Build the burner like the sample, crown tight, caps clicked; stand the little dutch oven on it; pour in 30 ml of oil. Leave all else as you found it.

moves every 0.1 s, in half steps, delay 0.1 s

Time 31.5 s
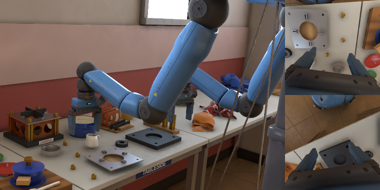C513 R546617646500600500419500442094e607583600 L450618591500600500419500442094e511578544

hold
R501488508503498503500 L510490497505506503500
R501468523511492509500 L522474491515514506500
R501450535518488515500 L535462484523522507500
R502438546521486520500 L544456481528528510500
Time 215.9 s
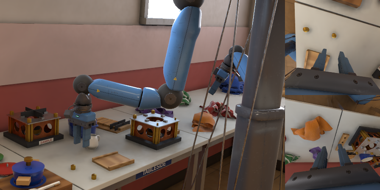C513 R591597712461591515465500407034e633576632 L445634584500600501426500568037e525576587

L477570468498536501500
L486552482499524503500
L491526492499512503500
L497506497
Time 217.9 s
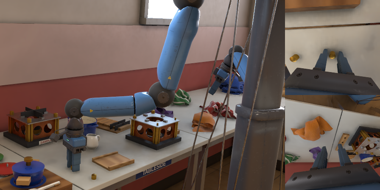C513 R591597712461591515465500407034e633576632 L442651580500600500441500581017e519575586

hold
hold
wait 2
L506480506
L514460518
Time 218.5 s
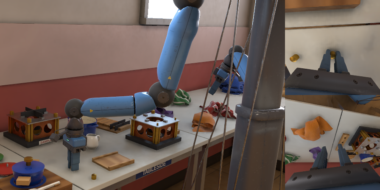C513 R590597712461591515465500407034e633576632 L442649580500600500441500581017e520575586

L533458544500502500500
L550464568
L560470579
L563472583
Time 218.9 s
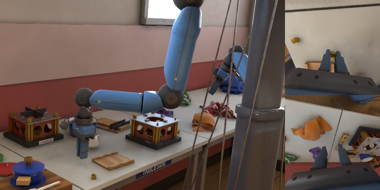C513 R591597712461591515464500407034e633576632 L452641593500600499442500582017e531576588

L562472581
L561472579
L565474578
L569474576502502499500
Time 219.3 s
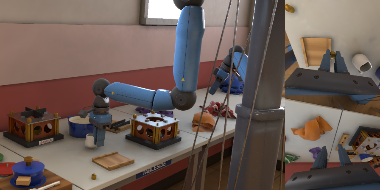C513 R591597712461591515464500407034e633576632 L468634613499600499442500582017e542576585

L572472571
L577472568
L579472562
L582472559
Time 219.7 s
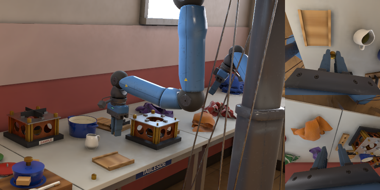C513 R591597712461591515464500407034e633576632 L482628627499600500443500582017e547575579

L586474556
L586474552
L589474549501502497500
L591474548
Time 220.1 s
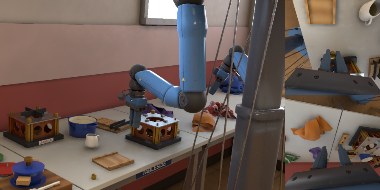C513 R591597712461591515464500407034e633576632 L504621640499600500444500583017e546574572

L589476547
L584480544
L566494535
L543508524
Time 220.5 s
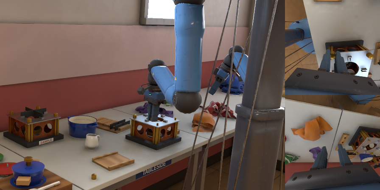C513 R591597712461591515464500407034e633576632 L519618647499600500444500583017e540575572

L521510512
hold
hold
hold
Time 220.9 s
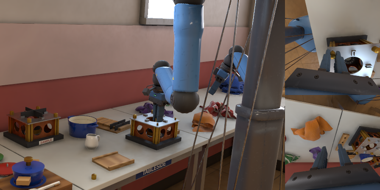C513 R591597712461591515465500407034e633576632 L522620649500600500444500583017e539575572

L501502502
L503506501
L503508501
L500506500
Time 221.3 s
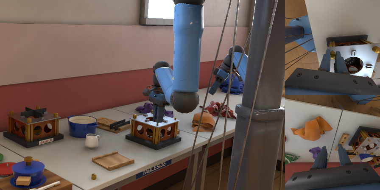C513 R591597712461591515464500407034e633576632 L522621649500600500444500583017e539575572

L500504500
L500504500
L500506500
L500508500
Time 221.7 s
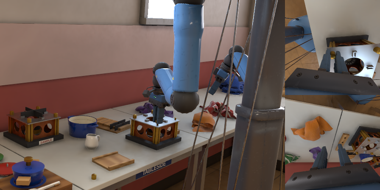C513 R591597712461591515465500407034e633576632 L522622649500600500444500583017e539575572

L499510498
L500498500
L500492500
hold
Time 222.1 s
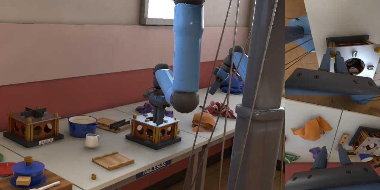C513 R591597712461591515465500407034e633576632 L522622649500600500444500583017e539575572

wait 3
L499500498
L499502498
L499506498
L499508498
L500508500
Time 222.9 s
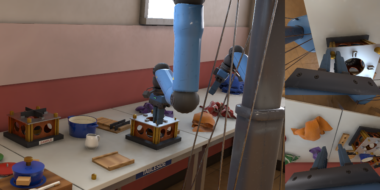C513 R591597712461591515464500407034e633576632 L522623649500600500444500583017e539575572

L500508500
L500508500
hold
hold
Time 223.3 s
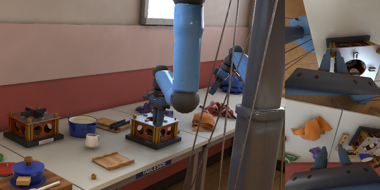C513 R591597712461591515465500407034e633576632 L522624649500600500444500583017e539575572

L500500500
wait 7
L500500500500500500510
L500500500500500500508
hold
hold
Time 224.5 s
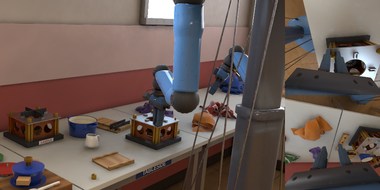C513 R591597712461591515465500407034e633576632 L522624649500600500444500583017e539575572

hold
hold
hold
hold
L499490498
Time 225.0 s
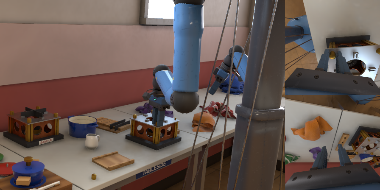C513 R591597712461591515465500407034e633576632 L522624649500600500444500583025e539575572

L499480498
L499478498
L498482501
L498488501
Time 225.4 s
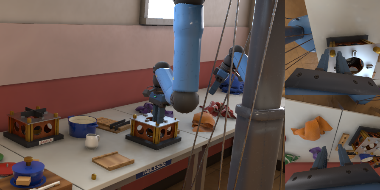C513 R591597712461591515465500407034e633576632 L522620649500600500444500583025e539575572

L500496500
hold
L500500500500500500475
hold
hold
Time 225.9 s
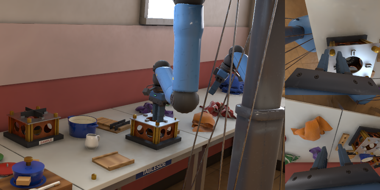C513 R591597712461591515465500407034e633576632 L522620649500600500444500583021e539575572

hold
hold
hold
hold
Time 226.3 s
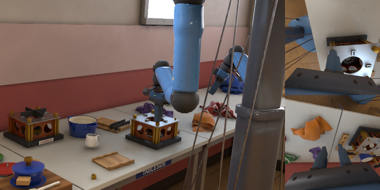C513 R591597712461591515465500407034e633576632 L522620649500600500444500583000e539575572

hold
L499502498
L500506500
L500510500
L500512500
L500516500
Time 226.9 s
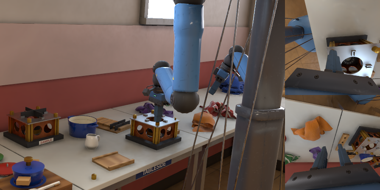C513 R591597712461591515465500407034e633576632 L522620649500600501444499583000e539575572

L500520500
L500524500
L500528500
L499500503
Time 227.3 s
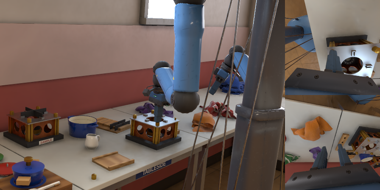C513 R591597711461591515465500407034e633576632 L522620649500600501444499583000e539575572

L498500501
L499502503
hold
hold
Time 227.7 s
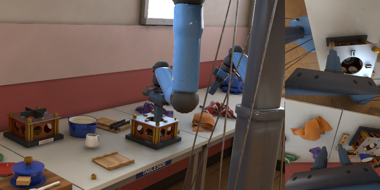C513 R591597712461591515465500407034e633576632 L522620649500600500444500583000e539575572

hold
L486498496500484500500
L467496494500466500510
L447502492500446500507
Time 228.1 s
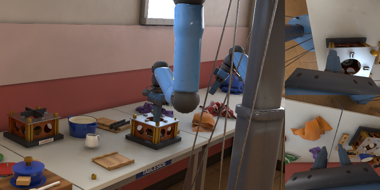C513 R591597712461591515465500407034e633576632 L517620648500600500430500571000e540575573

L432512486500428500508
L426518480500422500500
L427518477498422501507
L427518471498420501500
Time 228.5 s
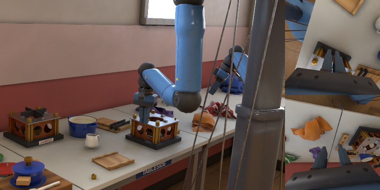C513 R591597712461591515465500407034e633576632 L501624644501600500402501519010e542575576

L428518467501420502500
L430518460501422502500
L435518454499422503505
L438518451499420503500
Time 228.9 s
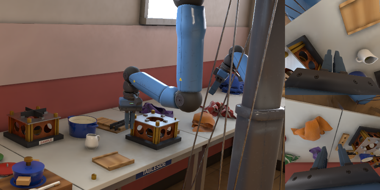C513 R591597712461591515465500407034e633576632 L487628636500600500406500466015e544576579

L438518446500420500503
L441518441500422500500
L448518437498422501503
L453518433499420503500
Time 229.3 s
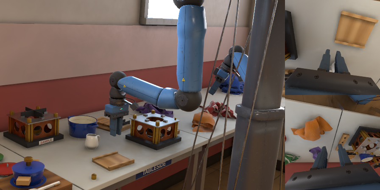C513 R591597712461591515465500407034e633576632 L473633621501600500449501414021e544576583

L454518429499420503503
L459518425498422501500
L464516423498422501503
L472518421500422500500
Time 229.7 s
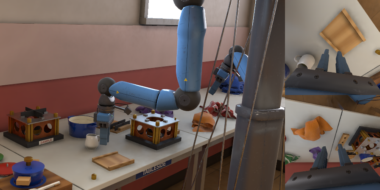C513 R591597712461591515465500407034e633576632 L466636606500600500500500400027e543576586

L475518418500422500503
L481518416498422501500
L487518414498420501503
L493518414498420501500
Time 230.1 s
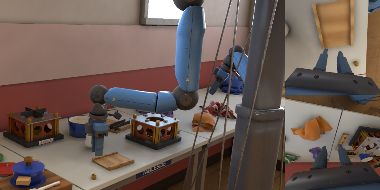C513 R591597712461591515465500407034e633576632 L461641585500600501564500423033e541576587

L499516412498422501503
L504516415498426501500
L508516422498432501500
L509512438498442501500
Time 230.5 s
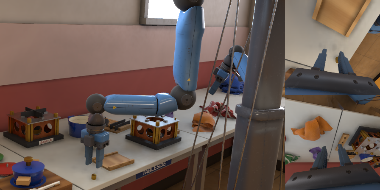C513 R591597712461591515465500407034e633576632 L462644569500600501593500463036e539576588

L508508453498456501500
L504504473498476501500
hold
L500500500
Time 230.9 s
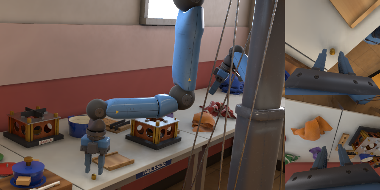C513 R591597712461591515465500407034e633576632 L463646562500600500599500484036e538576588

hold
L500502500
L500512500
L500520500502500499500
L500524500
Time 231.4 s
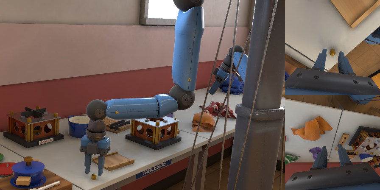C513 R591597712461591515465500407034e633576632 L463647562500600500599500483036e538576588

L500522500
L500512500
hold
hold
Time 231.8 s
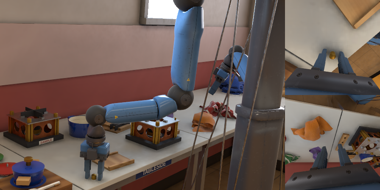C513 R591597712461591515465500407034e633576632 L463651562500600500599500483036e537576588

L500500500500500500464
hold
hold
hold
hold
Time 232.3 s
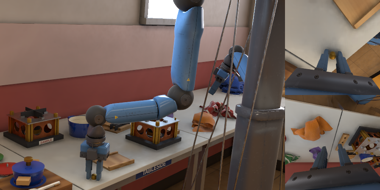C513 R591597712461591515465500407034e633576632 L463651562500600500599500483017e537576588

hold
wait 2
L500474500500506500500
L500448500500512500500
L502424506500520500500
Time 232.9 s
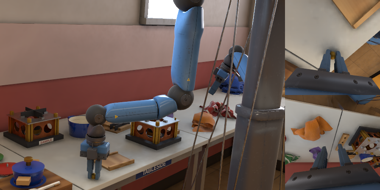C513 R590597712461591515465500407034e633576632 L463646562500600500598500479017e538576588

L503410516500528500500
L504422545499534498500
L506444576499538498500
L508466594500536500500
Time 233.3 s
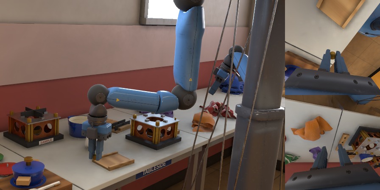C513 R591597712461591515464500407034e633576632 L464629572500600499589500455017e542576589

L506482603502532499500
L509490604502530499500
L509492604502530499500
L509492604502530499500
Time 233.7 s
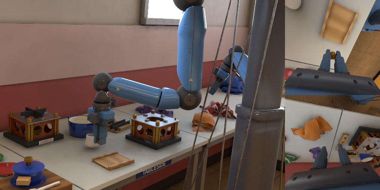C513 R591597712461591515464500407034e633576632 L466626592500600499578499438017e545576586

L509492606502532499500
L516494606502532499500
L521494604502532499500
L529492602502532499500
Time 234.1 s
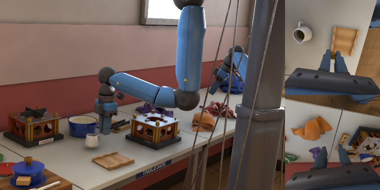C513 R591597712461591515464500407034e633576632 L468624615500600499561499421017e541576585

L539490599502532499500
L550492595502534499500
L556492589502536499500
L565490582502534499500
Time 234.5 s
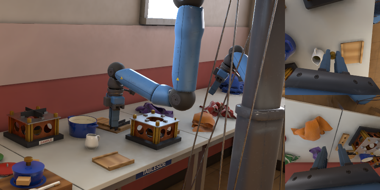C513 R591597712461591515464500407034e633576632 L478622636500600500539500408017e538576586

L573490577502534499500
L581492568502534499500
L587492560499534498500
L591492552499532498500
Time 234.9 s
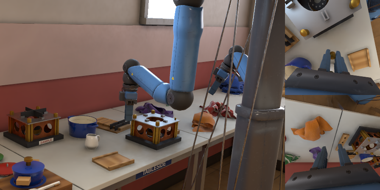C513 R591597712461591515464500407034e633576632 L494620652499600500514500401017e536576586

L596492549501530497500
L596492544502530499500
L598492542502530499500
L598494542499530498500
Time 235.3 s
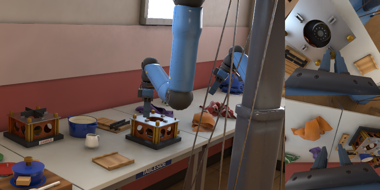C513 R591597712461591515464500407034e633576632 L515618662499600500490500401017e536576587

L598494542499532498500
L597496540499534498500
L590500538501534497500
L569510530501526497500
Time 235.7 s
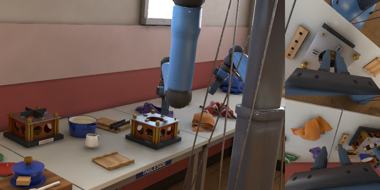C513 R591597712461591515464500407034e633576632 L536617671500600500465499406017e536576594

L546516519500514500500
L524512509500506500500
hold
hold
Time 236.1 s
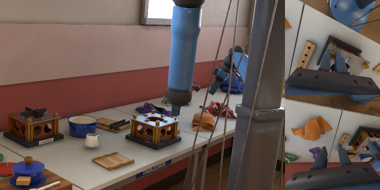C513 R591597712461591515465500407034e633576632 L544620675500600500456500410017e537576597

hold
L500502500
L500506500
L500508500
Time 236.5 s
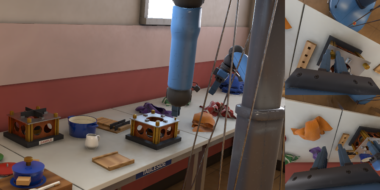C513 R591597712461591515464500407034e633576632 L544620675500600500456500410017e537576597

L500506500
L500506500
hold
L500506500
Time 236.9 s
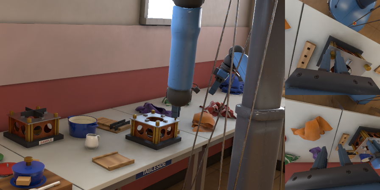C513 R591597712461591515465500407034e633576632 L544622675500600500456500410017e537576597

L500508500
L499508498
L499510498
L499508498
